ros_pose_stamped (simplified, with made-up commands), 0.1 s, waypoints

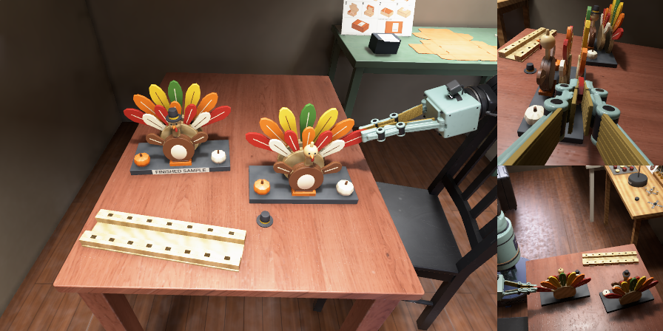R 282 -669 162, 93 2 -36, 2 -100 0, 6. Base. Camera 608 4 616, 0 -76 -65, -100 -1 2
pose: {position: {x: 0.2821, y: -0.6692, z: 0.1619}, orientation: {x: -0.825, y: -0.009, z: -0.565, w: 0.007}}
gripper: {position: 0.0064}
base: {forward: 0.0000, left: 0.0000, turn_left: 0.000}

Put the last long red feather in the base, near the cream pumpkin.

pose: {position: {x: 0.2875, y: -0.6688, z: 0.1593}, orientation: {x: -0.825, y: -0.009, z: -0.565, w: 0.007}}
gripper: {position: 0.0000}
